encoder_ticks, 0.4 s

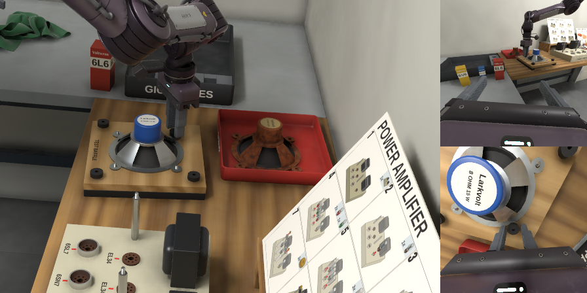R joints 41 24 -49 57 -72 -43 117, 521 -198 60, 0 0 -100, 32 95 0, 31. L joints 12 68 -62 66 8 73 -139, 408 350 162, 38 -91 -15, -93 -37 -8, 110. Torso joints 904. Base. Camera -425 -1094 840, 66 53 -53, 67 -73 10
2513,2326,1486,2694,1226,1560,3385,31,2182,2816,1337,2803,2143,2876,462,110,904,0,0,2048

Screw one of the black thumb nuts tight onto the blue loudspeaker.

2577,2354,1346,2707,1242,1661,2859,31,2182,2817,1337,2803,2143,2876,462,110,904,0,0,2048
